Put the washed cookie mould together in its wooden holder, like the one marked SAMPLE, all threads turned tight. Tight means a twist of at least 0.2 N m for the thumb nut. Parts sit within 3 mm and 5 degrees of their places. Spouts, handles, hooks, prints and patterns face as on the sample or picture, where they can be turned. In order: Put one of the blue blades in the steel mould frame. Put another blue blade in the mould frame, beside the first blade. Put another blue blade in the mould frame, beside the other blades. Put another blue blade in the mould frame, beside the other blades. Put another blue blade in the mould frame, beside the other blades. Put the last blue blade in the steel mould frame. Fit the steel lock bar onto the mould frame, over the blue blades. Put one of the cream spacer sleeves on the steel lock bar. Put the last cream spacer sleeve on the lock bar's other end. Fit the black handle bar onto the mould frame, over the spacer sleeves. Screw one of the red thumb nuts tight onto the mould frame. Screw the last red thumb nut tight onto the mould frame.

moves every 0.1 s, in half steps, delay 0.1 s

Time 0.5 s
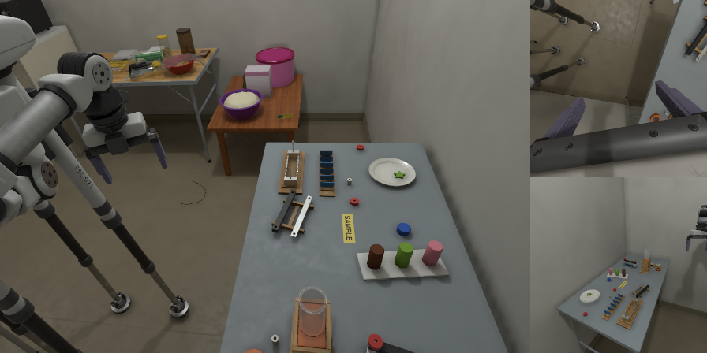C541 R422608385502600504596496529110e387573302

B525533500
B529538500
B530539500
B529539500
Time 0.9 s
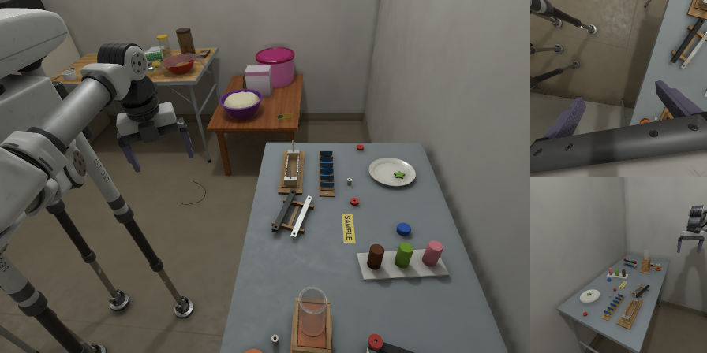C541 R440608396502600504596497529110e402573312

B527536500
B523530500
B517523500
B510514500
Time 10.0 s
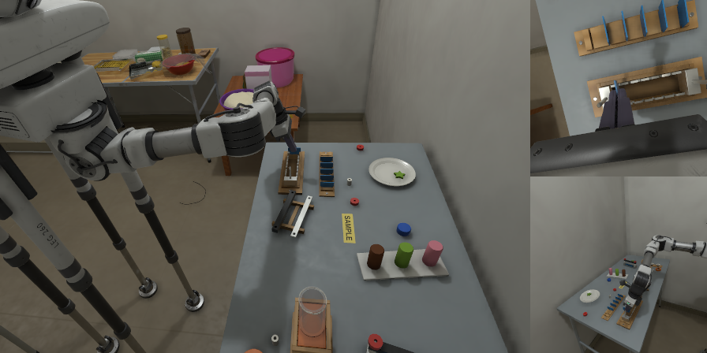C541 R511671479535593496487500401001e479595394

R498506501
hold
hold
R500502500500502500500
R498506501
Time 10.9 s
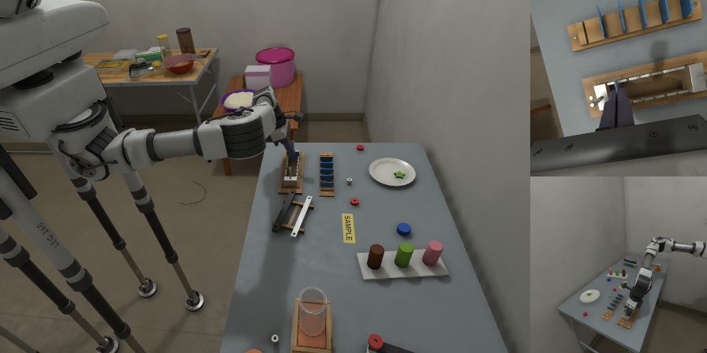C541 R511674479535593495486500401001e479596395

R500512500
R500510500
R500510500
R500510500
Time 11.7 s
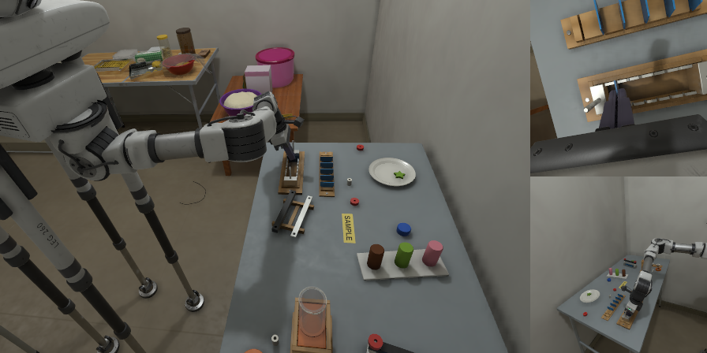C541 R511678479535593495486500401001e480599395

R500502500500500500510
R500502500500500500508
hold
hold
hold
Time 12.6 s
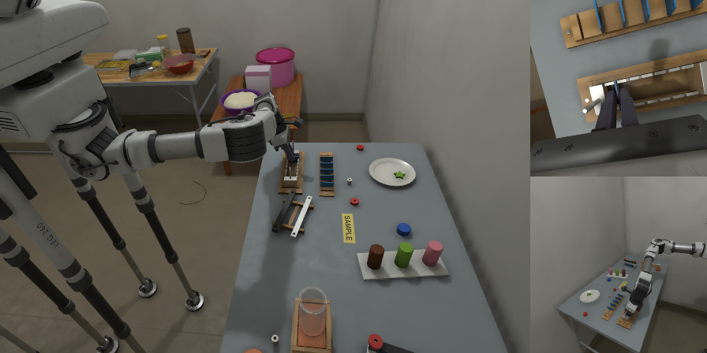C541 R511678479535593495486500401008e480599395

R500482500
R500462500
R503444501
R511424499
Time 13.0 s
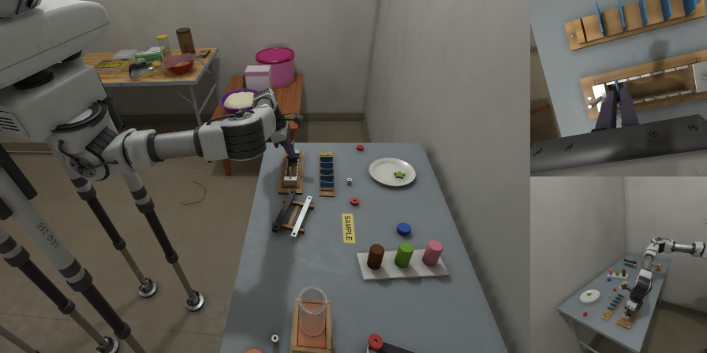C541 R511671479535593495486500401008e479595395

R523416497500500500508
R555432493
R583460492
R600490490
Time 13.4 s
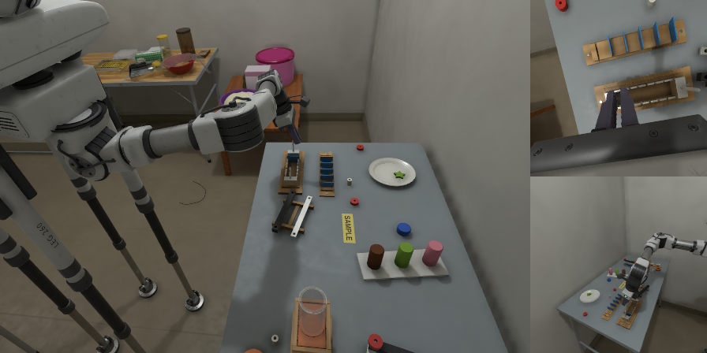C541 R523658478535593495486500401016e478590394

R600508490498500501500
R585528491
R564540495
R540550495
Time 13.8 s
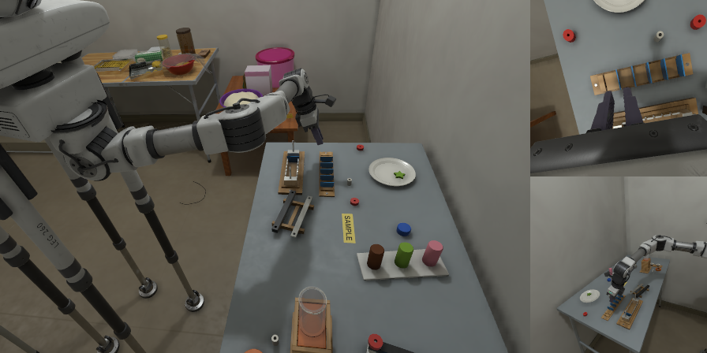C541 R539663476535594495486499401016e479595398

R521552498
R509544500
R503528501
R500514500
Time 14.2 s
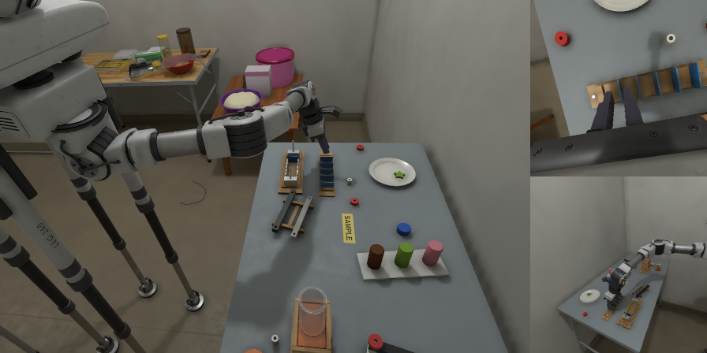C541 R541671476535594495486500401016e480600400

hold
hold
hold
R500506500
R501514497
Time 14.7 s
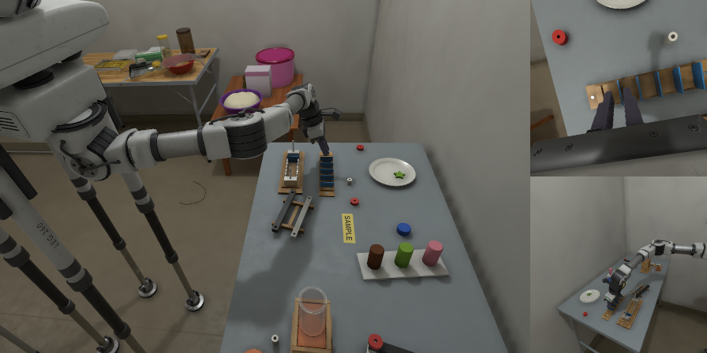C541 R541672476535593495486500401016e480600400

R501526497
R501532497
R498532501
R498524501
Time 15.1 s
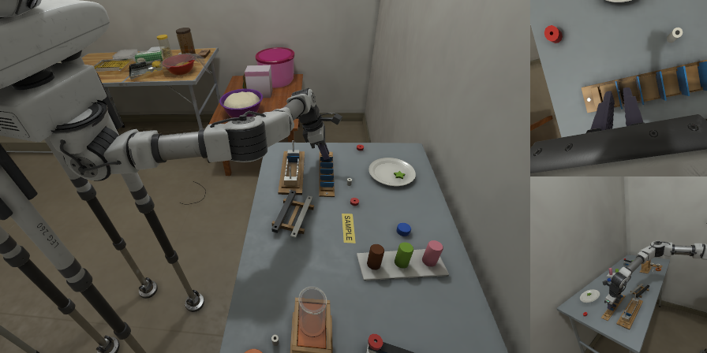C541 R541677475535593495486500401016e480603400

hold
R500504500
R500500500
R500500500501498502484
hold
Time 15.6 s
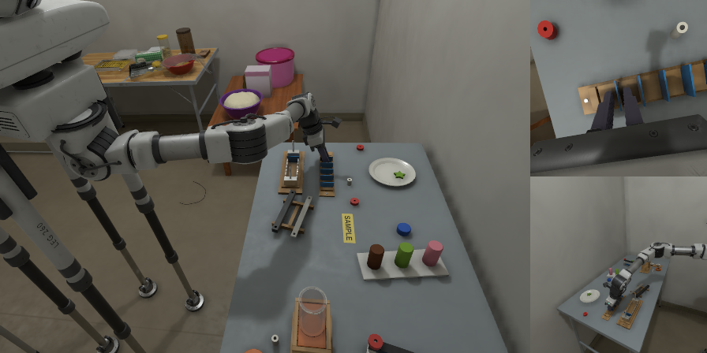C541 R541679476535594495487500401016e480604400

hold
hold
hold
hold
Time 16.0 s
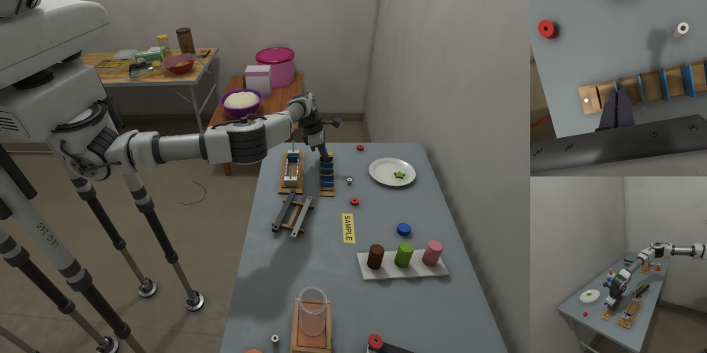C541 R541679476535594495487500401001e480604400

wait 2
R500492500
R498480501
R491460500
R479448497
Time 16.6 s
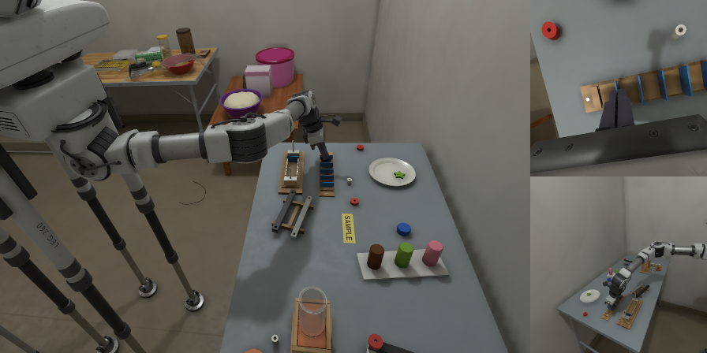C541 R540675476534594495487500401001e480602399

R446456496
R413474497500502500500
R393490496500502500500
R394494495
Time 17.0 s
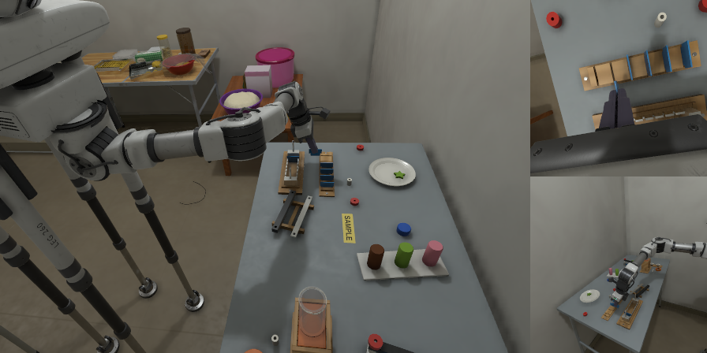C541 R525669475535594495486500401001e479596393

R410504494
R431514497
R462524499
R482524500
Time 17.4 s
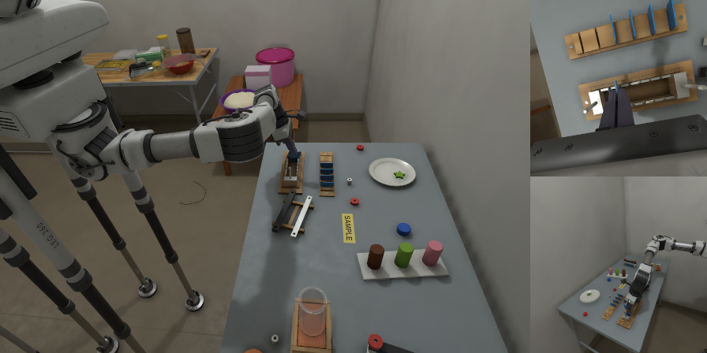C541 R511671474535594495486500401001e479595390

R496516500500500500500
hold
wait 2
R500502500
R500506500
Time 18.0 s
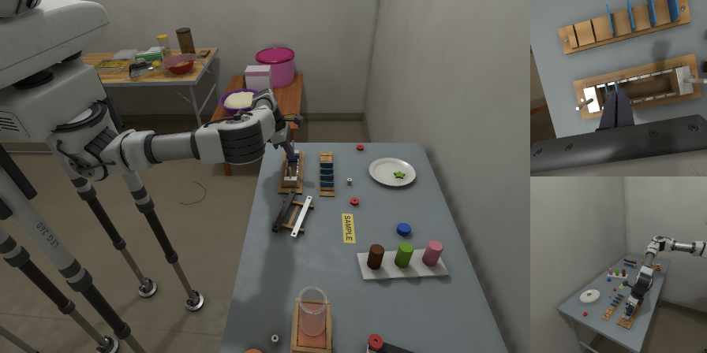C541 R510673474535594495486500401001e479596390

R498510501
R498510501
R500510500
R500510500
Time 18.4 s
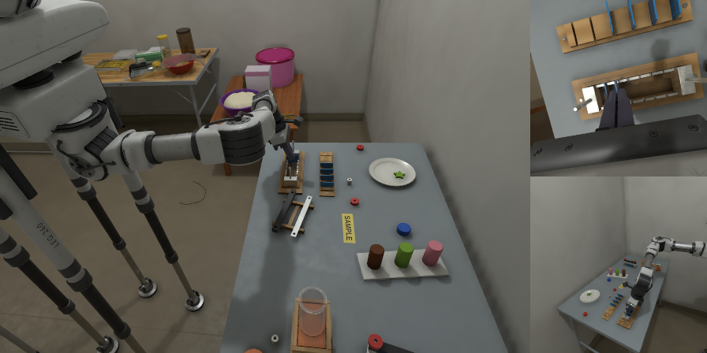C541 R510674474535594495486500401001e479597390

R500510500
R500510500
R500510500
R500510500
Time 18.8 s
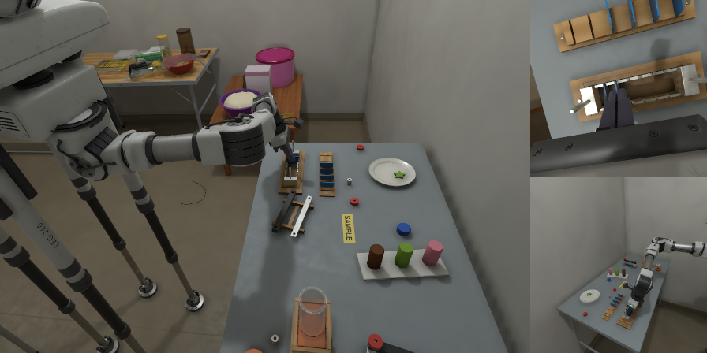C541 R510677474535594495486500401001e479598391

R500508500
R500506500
R500504500500500500510
R500502500500500500508
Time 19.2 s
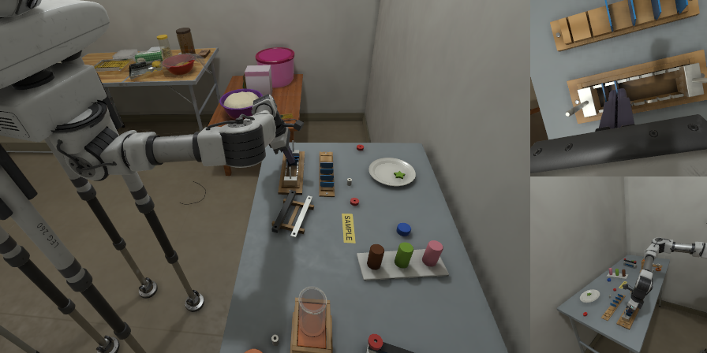C541 R510678474535594495486500401001e479599391

hold
hold
hold
hold
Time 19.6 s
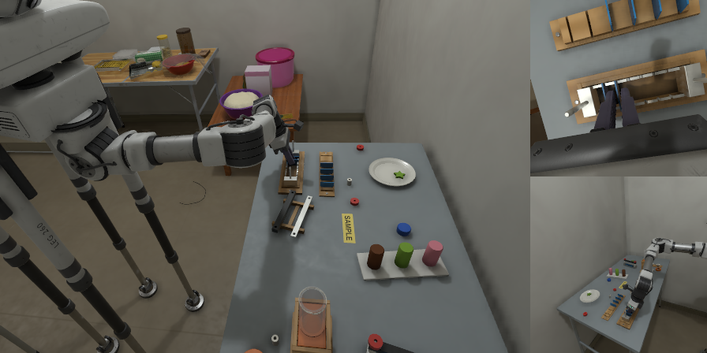C541 R510678474535594495486500401008e479599391

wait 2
R500490500
R502478499
R504456500
R514444497500500500508
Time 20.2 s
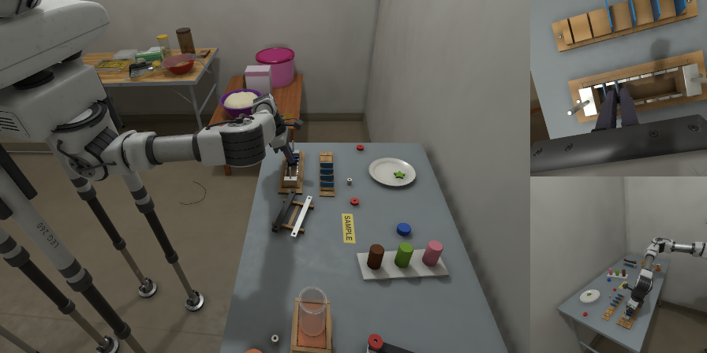C541 R510674474535594495486500401008e479597390

R546450490
R581468479
R606486474
R606498476501500502500
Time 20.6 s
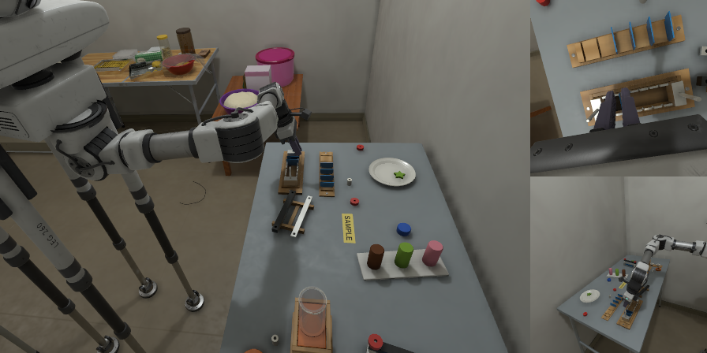C541 R524666471535594495486500401016e479594389

R593510480
R571520485
R540524491
R516522496
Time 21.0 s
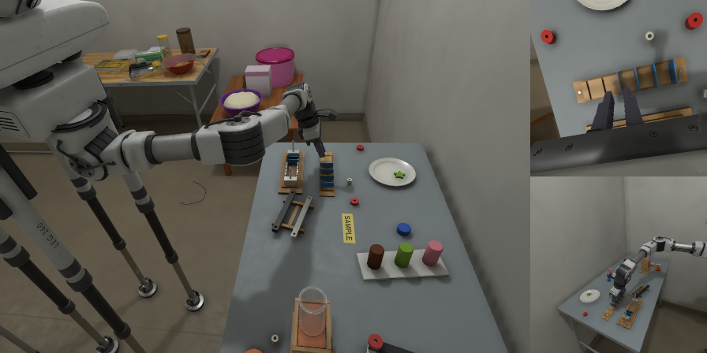C541 R539669467534594496486500401016e479598391

R503514501
R500508500
hold
hold
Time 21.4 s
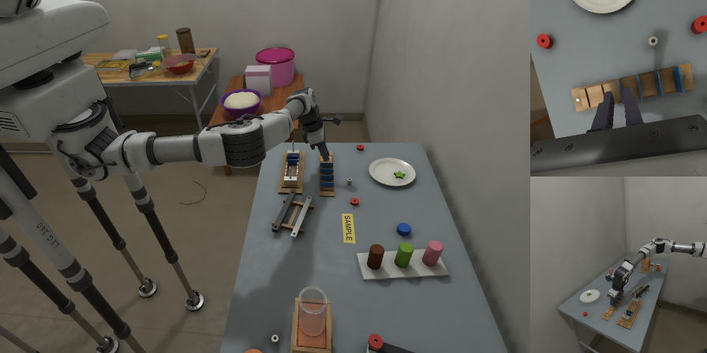C541 R540671467534594496486500401016e479599391

hold
R500506500
R500516500
R499528498498498501500
